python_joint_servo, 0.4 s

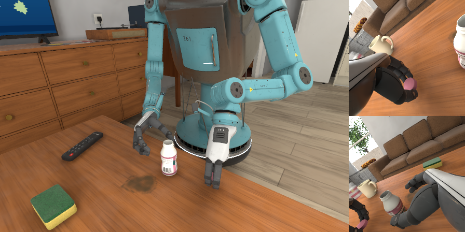R joints 38 -2 -44 73 -14 -10 99, 602 137 516, 20 92 -35, 98 -21 0, 73, tips 15 3 124, 21 91 126, 4 90 125. L joints 32 31 -20 104 4 -73 51, 588 313 477, -1 0 -100, -92 -40 1, 26, tips 15 -25 124, 24 -66 125, 6 -67 125. Torso joints 30. Camera 941 481 837, -69 -58 -43, -63 78 -3
right.servo_j([0.660, -0.043, -0.764, 1.268, -0.253, -0.169, 1.729])
right.gripper.move(0.073)
right.move_thumb(0.015, 0.003, 0.124)
right.move_index(0.021, 0.091, 0.126)
right.move_middle(0.004, 0.090, 0.125)
left.servo_j([0.550, 0.546, -0.350, 1.820, 0.069, -1.275, 0.884])
left.gripper.move(0.026)
left.move_thumb(0.015, -0.025, 0.124)
left.move_index(0.024, -0.066, 0.125)
left.move_middle(0.006, -0.067, 0.125)
torso.move(0.030)

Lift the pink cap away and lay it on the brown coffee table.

right.servo_j([0.635, 0.181, -0.821, 1.552, -0.150, -0.277, 1.778])
right.gripper.move(0.072)
right.move_index(0.021, 0.090, 0.126)
right.move_middle(0.004, 0.091, 0.125)
left.servo_j([0.540, 0.549, -0.372, 1.741, 0.081, -1.158, 0.847])
left.gripper.move(0.010)
left.move_thumb(0.016, -0.037, 0.121)
left.move_index(0.023, -0.059, 0.123)
left.move_middle(0.006, -0.061, 0.123)
